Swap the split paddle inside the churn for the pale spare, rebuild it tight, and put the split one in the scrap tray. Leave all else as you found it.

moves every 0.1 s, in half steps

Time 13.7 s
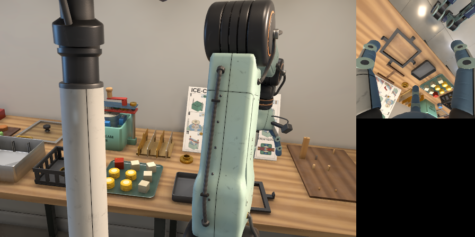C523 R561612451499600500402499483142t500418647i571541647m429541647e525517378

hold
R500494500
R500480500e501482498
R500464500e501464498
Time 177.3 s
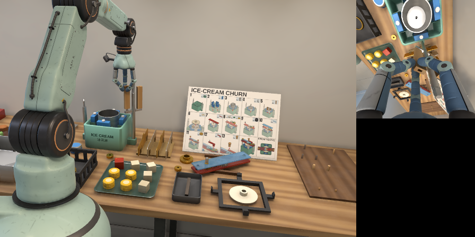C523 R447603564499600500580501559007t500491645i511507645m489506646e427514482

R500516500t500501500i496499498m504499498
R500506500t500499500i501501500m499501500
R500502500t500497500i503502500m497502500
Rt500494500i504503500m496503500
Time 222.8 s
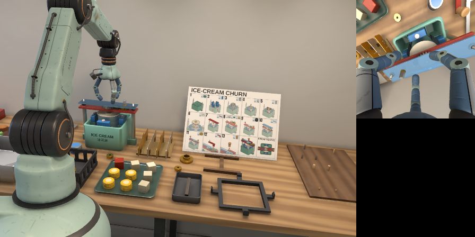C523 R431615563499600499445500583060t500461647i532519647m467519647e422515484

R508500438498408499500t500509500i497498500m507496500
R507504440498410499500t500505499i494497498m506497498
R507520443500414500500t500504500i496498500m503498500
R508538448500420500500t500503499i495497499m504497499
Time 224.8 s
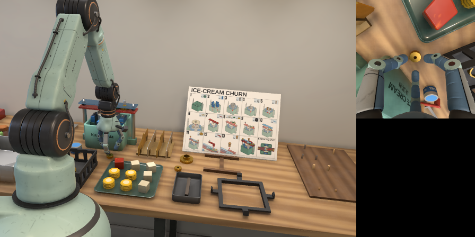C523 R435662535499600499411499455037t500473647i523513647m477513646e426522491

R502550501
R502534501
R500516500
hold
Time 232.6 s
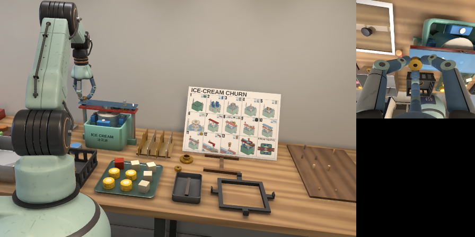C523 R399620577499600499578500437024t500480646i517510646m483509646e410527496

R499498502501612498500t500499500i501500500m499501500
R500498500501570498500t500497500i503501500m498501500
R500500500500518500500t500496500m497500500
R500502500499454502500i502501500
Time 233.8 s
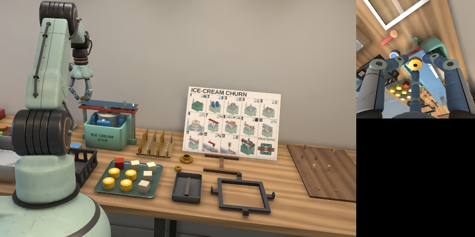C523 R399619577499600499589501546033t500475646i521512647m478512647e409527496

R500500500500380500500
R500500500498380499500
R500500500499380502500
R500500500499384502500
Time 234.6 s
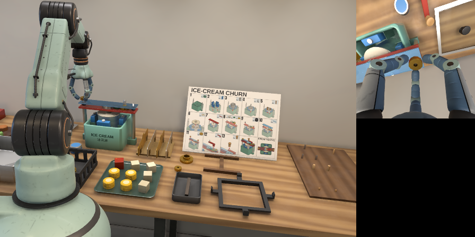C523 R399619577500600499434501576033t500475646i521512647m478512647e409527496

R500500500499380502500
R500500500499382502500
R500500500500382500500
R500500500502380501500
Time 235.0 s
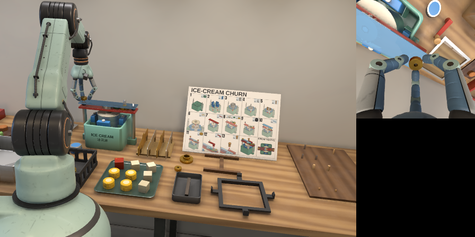C523 R399619577499600498400499507033t500475646i521512647m478512647e409527496

R500500500502380501500
R500500500500382500500
R500500500500382500500t500505500i496498500m504498500
R500500500500380500500
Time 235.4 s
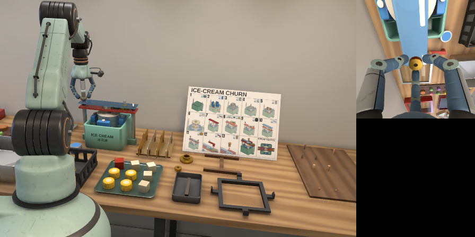C523 R399620577499600499441499419032t500476646i521512647m479512647e409527496

R500500500500388500500t500505500i496498500m504498500
R500500500500432500500t500501499i498499499m502499499
R500500500500476500500t500504498i493495497m506496497
Rt500509496i489493494m511494494
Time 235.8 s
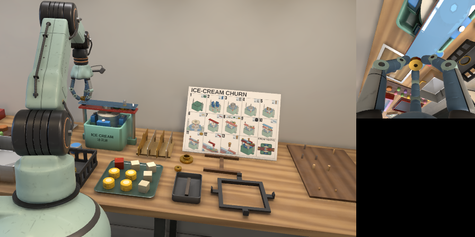C523 R399620577500600499491499400026t500479646i518511646m481510646e409527496

Rt500507497i492494496m509496496
R500498500500508500500
R500498500500550500500i493495496
R500500500500594500500
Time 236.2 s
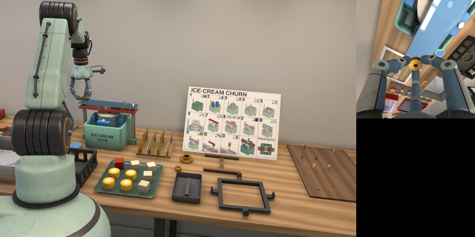C523 R399620577500600499475499403024t500480646i518509646m483511646e409527496

R500500500500614500500i491496496m508494496
R500498500500618500500t500507497i489496495m509493495
R500498500500620500500t500508496i487495494m510492494
R500500500500618500500t500509496m511492494
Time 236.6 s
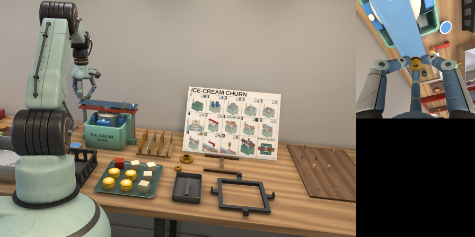C523 R399620577499600499410499457024t500481646i518509646m483510646e410527496

R500498500498620499500
R500498500498620499500
R499498502501618498500
R500498500501616498500
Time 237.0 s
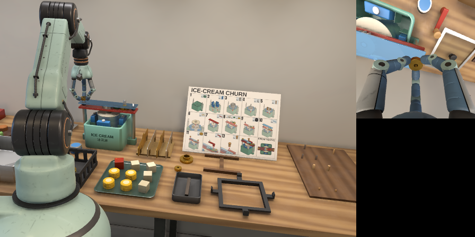C523 R399620577499600498406500534023t500481646i518509646m483510646e409527496

R500498500500618500500
R500498500500618500500
R500498500500618500500
R500498500500620500500
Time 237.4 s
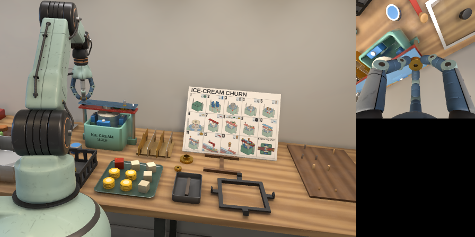C523 R399620577499600499480501598023t500481646i518509646m483510646e409527496

R502498501500618500500
R502498501500618500500
R500498500500616500500
R500498500498620499500
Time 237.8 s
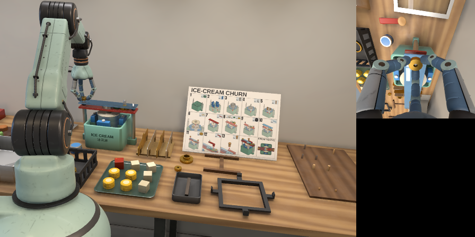C523 R399620577499600499563502577023t500480646i518509646m483510646e410527496

R500498500498620499500
R500498500501618498500
R500498500501618498500
R500498500500620500500i487496494m510492495
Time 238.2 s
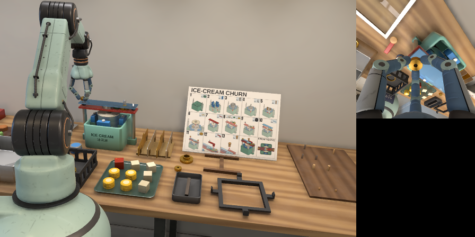C523 R399620577499600499600501499023t500481646i518509646m483510646e409527496

R500498500500620500500
R501498498500618500500t500507497i490496496m508494496
R501498498498620499500t500502499i497498499m503498499
R500498500498612499500t500499500i501500500m500501500
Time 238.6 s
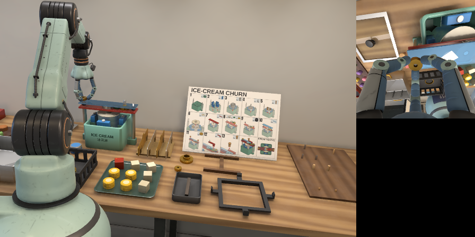C523 R399620577499600499569500428024t500480646i517510646m482510646e410527496

R500500500501568498500t500497500i503501500m498502500
R500500500501518498500
R498500499500454500500
R500500500499404502500
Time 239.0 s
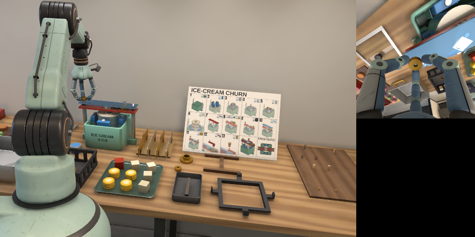C523 R399620577499600499548499412030t500477646i520510646m480512646e409527496

R500500500500384500500t500499500i501501500m499500500
R500500500500382500500i501502500
R500500500500380500500t500499500m499501500
R500500500499382502500
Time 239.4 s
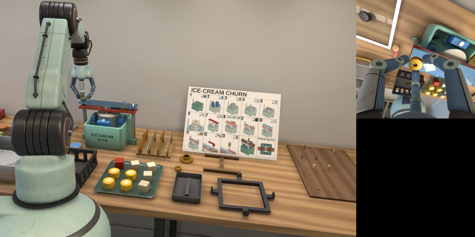C523 R399620577500600499596500471031t500476646i521511646m480512646e409527496

R500500500499382502500t500499501i500501501
R500500500502380501500
R500500500502380501500m499500500
R500500500500382500500
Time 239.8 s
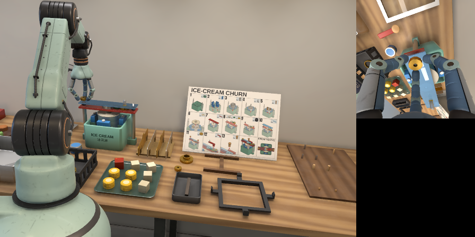C523 R399620577499600499576501565034t500475647i521513647m479513646e409527496

R500502500500380500500
R500500500499380502500
R500498500499382502500
R500500500500382500500
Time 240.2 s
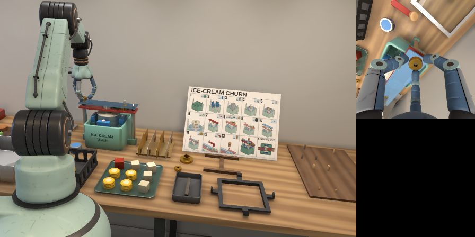C523 R399620577499600499496501600034t500475647i521513647m478512646e410527496

R500500500500382500500
R500500500500382500500
R500500500500380500500
R500500500500382500500
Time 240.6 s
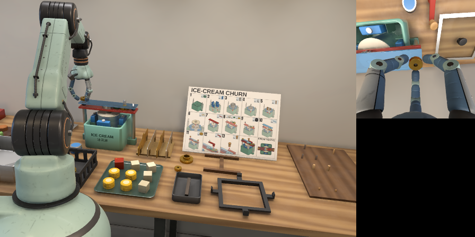C523 R399620577499600499419500559034t500475647i521513647m478512646e409527496

R500500500500380500500
R500500500500382500500
R500500500499380502500
R500500500499382502500
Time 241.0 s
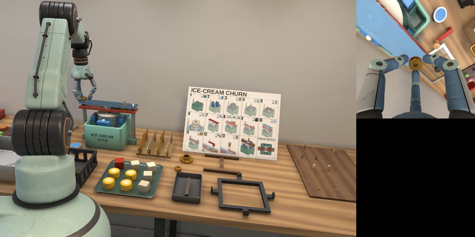C523 R399620577499600498404499473034t500475647i521513647m478512646e409527496

R500500500502382501500
R500500500502382501500t500506500i495497500m504498501
R500500500500380500500
R500500500500390500500t500506500i495497500m504498500
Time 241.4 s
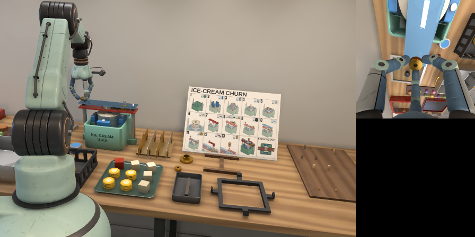C523 R399620577499600499451499413029t500478647i519512647m480512647e409527496

R500500500500432500500t500502499i497498499m503498499
R500500500500476500500t500506497i493495496m507496496
R498500499500496500500t500510495i488493493m512493494
Rt500508496i491494495m509495495
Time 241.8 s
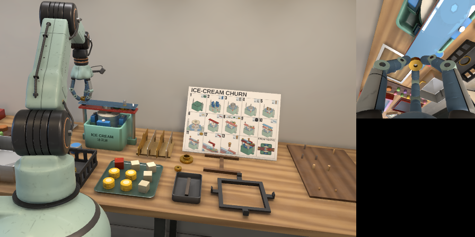C523 R399620577500600499491499400024t500480647i517510646m482510646e409527496

R500498500500508500500t500508496m509495495
R500498500500550500500t500509496i490494495m511494495
R498498499500594500500t500507497i492496496m508495496
R500498500500616500500t500508497i490496496m508494496
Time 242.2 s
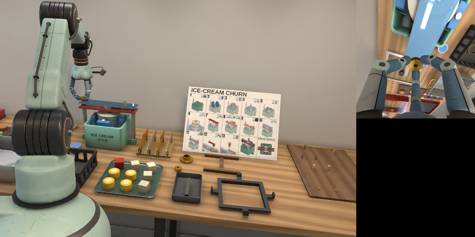C523 R399620577499600499456498410024t500480646i517509646m483511646e410527496

R499498502500620500500t500509496i489495494m509493495
R499498502501620498500t500510496i487494494m511492495
R499498502501618498500i486494493m511492494
R499498502500616500500
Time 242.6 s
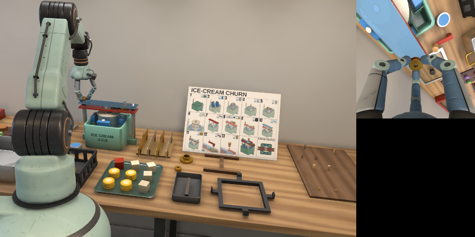C523 R399620577500600499402499479023t500481646i518509646m483511646e409527496

R500498500500618500500t500510495
R500498500500620500500
R499498502500618500500
R500498503500620500500
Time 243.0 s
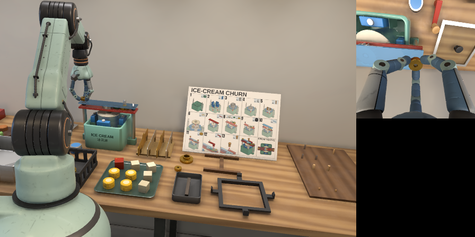C523 R399620577499600499423500563023t500480646i517509646m483510646e409527496

R502498501500618500500
R502498501500618500500i486496494m510492495
R502498501500620500500
R502498501498620499500
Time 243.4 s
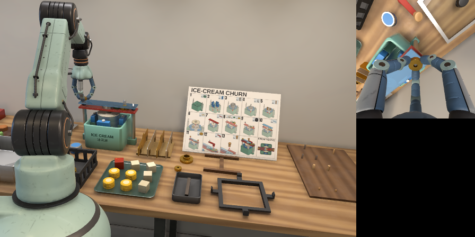C523 R398620577499600499501501600023t500480646i517509646m483510646e410527496

R502498501498620499500
R502498501501618498500
R503498500501618498500
R501498498500620500500
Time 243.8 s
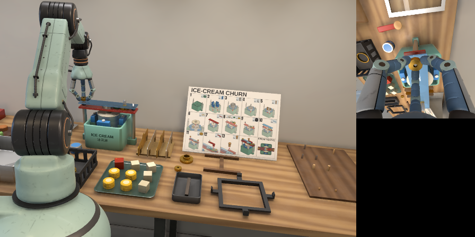C523 R398620577499600499579501561023t500480646i517509646m482510646e409527496

R501498498500618500500
R501498498500618500500
R501498498500620500500
R501498498498620499500
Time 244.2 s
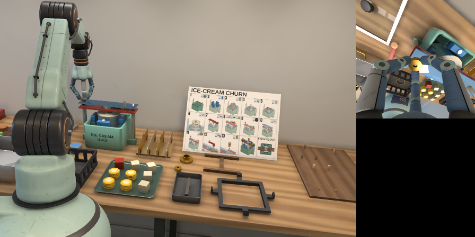C523 R399620578499600499597501476023t500480646i517510646m482510646e410527496

R501498498498618499500t500508497i490496496m508493496
R500498500501618498500t500503499i497499499m503498499
R498498499501610498500t500499500i501501500m499501500
R498498499500568500500t500497500i503502500m498502500
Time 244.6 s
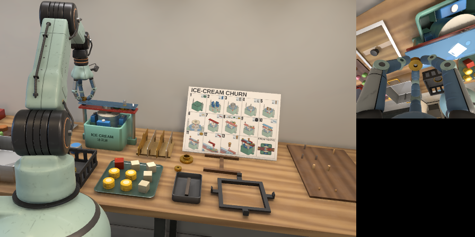C523 R399620577499600499544499410025t500480646i518510647m482511647e409527496

R500500500500518500500t500497500m497501500
R500500500500454500500
R500500500500406500500i501501500
R500500500500386500500t500499500
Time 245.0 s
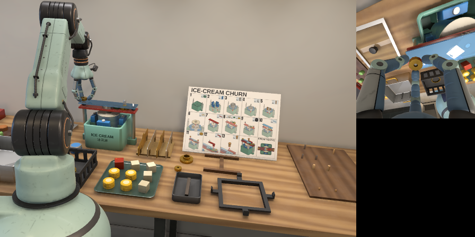C523 R399620577499600499566500425031t500477646i520512646m479512647e409527496

R500500500500382500500t500499500i502501500
R500500500499382502500t500499500
R500500500499382502500t500499500m500501500
R500500500500380500500
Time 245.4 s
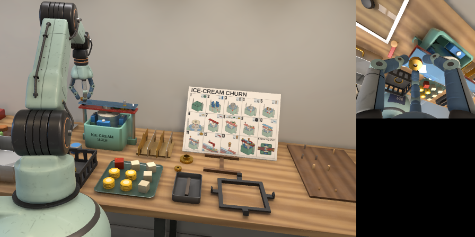C523 R399620577499600498600501504033t500476646i522512646m479512647e409527497

R500500500502380501500
R500500500500382500500
R500500500500382500500
R500500500499384502500
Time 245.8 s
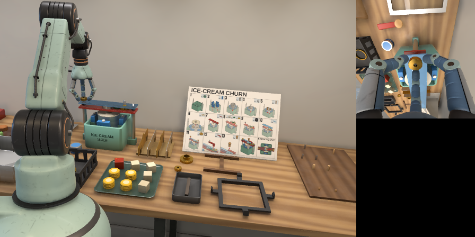C523 R399620577500600499559501581034t500475646i522513646m479513647e409527496

R500500500499382502500
R500500500500380500500
R500500500500382500500
R500500500500382500500
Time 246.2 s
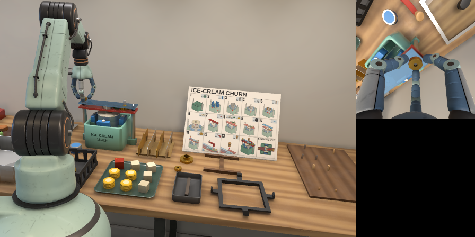C523 R399620577500600499474501597034t500475646i522513646m479513647e409527496

R500500500500380500500
R500500500499382502500
R500500500499382502500
R500500500500380500500
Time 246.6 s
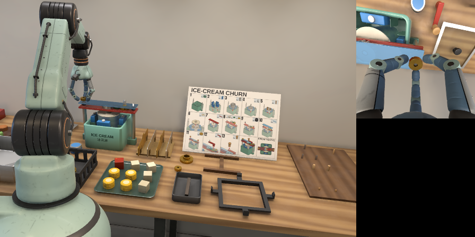C523 R399620577499600498408500540034t500475646i522513646m479513647e409527497

R500500500502380501500
R500500500500380500500
R500500500500382500500
R500500500500382500500
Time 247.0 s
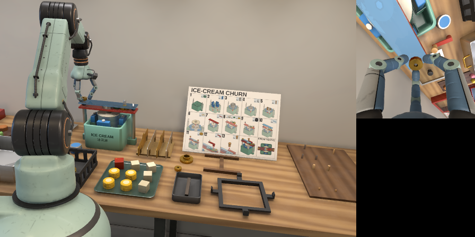C523 R399620577500600499407499462034t500475646i522513646m479513647e409527496

R500500500500380500500t500505500i496498500m504497500
R500500500500380500500
R500500500499388502500t500505500i496498500m504497500
R500500500499430502500t500501500i498499500m501499500
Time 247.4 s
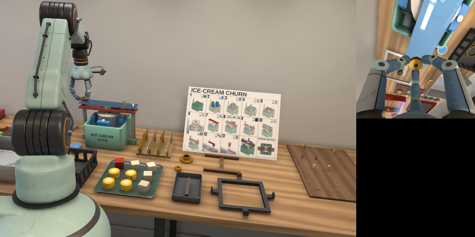C523 R399620577500600498481498402027t500479647i519511647m481510647e409527497

R500500500500476500500t500504498i495497498m506497497
Rt500508496i491494495m512495494
Rm511496495
R501500498500510500500i492495496
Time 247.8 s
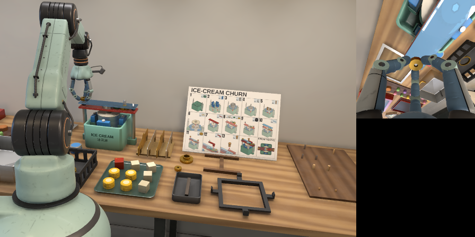C523 R399620577500600498492498400024t500480646i517510646m482509646e409528497

R501498498500550500500
R500498500500594500500m511496495
R500500500501616498500t500508496i490494495m512495494
R501500498501620498500t500509496i488494494m513494494
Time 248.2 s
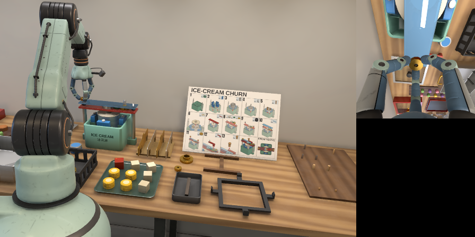C523 R399620578500600499437499422024t500480646i518510646m483510646e409527497

R501498498500618500500t500510496i487494494
R501498498500618500500m512493494
R498498499500620500500
R498498499500620500500
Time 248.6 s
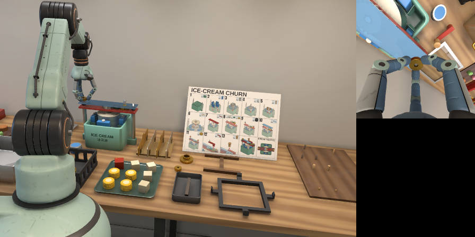C523 R399620577499600499400499501023t500480646i518510646m483509646e409527496

R500498500500618500500
R500498500500618500500
R498498499500618500500
R497498500500620500500
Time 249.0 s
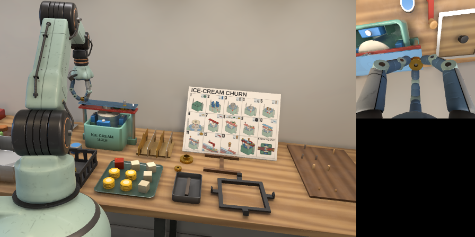C523 R399620577499600499438500579023t500480646i518510646m483509646e410527496

R499498502500620500500
R499498502500618500500
R499500502500618500500
R499500502500618500500
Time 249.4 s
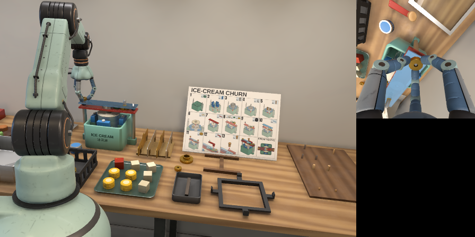C523 R399620577499600499524501597023t500480646i518510646m483509646e409527496

R499498502500616500500
R499498502500618500500
R500498503500620500500
R502498501500618497500m513495494
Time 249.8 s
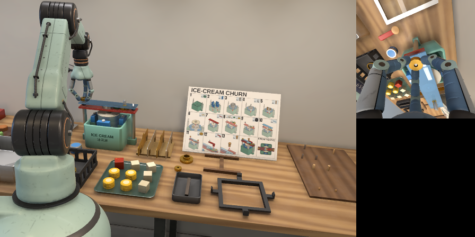C523 R399620577499600499586502552023t500480646i517510646m483509646e410527496

R502500501500616497500
R502500501500618500500
R502498501500618500500
R502498501501620498500t500508497i491496496m510496496
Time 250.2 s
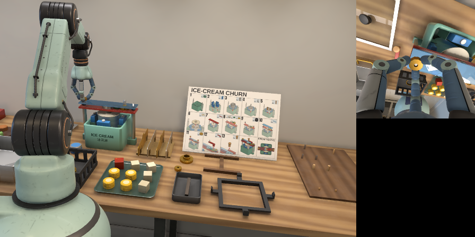C523 R398620577499600498589500455023t500480646i518510646m483509646e409527497

R502500501501620498500t500503499i497499499m503499499
R503500500500610500500t500499500i501500500m499500500
R503500500500570500500t500497500i503501500m497501500
R500500500500516500500t500497500
